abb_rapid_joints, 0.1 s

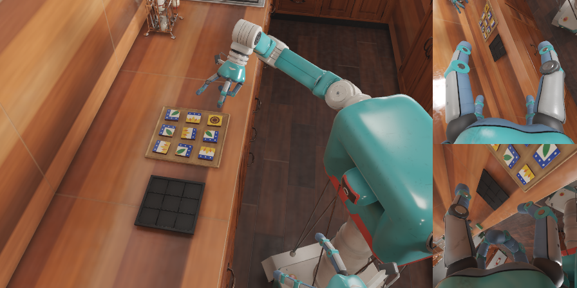R joints 49 78 0 113 100 -97 -103, 432 -349 246, 46 34 -82, -81 55 -22, 46, tips 0 -76 122, 36 0 124, 0 -17 79, -36 0 124. L joints 80 64 -13 83 -61 105 -142, 444 267 376, 14 -73 -67, -92 16 -37, 126, tips 0 73 123, 73 0 123, 0 -73 123, -73 0 123. Torso joints 419. Base. Camera 687 465 1076, -18 -61 -77, -96 28 0
T_ROB_R: MoveAbsJ [48.8,78.0,0.1,113.0,99.6,-97.5,-103.3], vmax, fine, tool0;
T_ROB_R: g_MoveTo 45.6;
T_ROB_R: Set_thumb [0.0,-76.2,121.8];
T_ROB_R: Set_index [36.4,0.0,123.5];
T_ROB_R: Set_middle [0.0,-17.2,79.1];
T_ROB_R: Set_ring [-36.4,0.0,123.5];
T_ROB_L: MoveAbsJ [79.5,64.4,-13.0,83.3,-60.9,104.6,-142.3], vmax, fine, tool0;
T_ROB_L: g_MoveTo 126.1;
T_ROB_L: Set_thumb [0.0,72.7,123.1];
T_ROB_L: Set_index [72.8,0.0,123.1];
T_ROB_L: Set_middle [0.0,-72.8,123.1];
T_ROB_L: Set_ring [-72.8,0.0,123.1];
Set_torso [418.6];
Set_base [0.0,0.0,0.0];

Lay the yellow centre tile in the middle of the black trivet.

T_ROB_R: MoveAbsJ [36.7,80.5,4.4,119.2,91.2,-94.6,-117.0], vmax, fine, tool0;
T_ROB_R: g_MoveTo 46.0;
T_ROB_R: Set_thumb [0.0,-76.9,122.1];
T_ROB_R: Set_index [36.1,0.0,123.5];
T_ROB_R: Set_middle [0.0,-17.3,78.9];
T_ROB_R: Set_ring [-36.1,0.0,123.5];
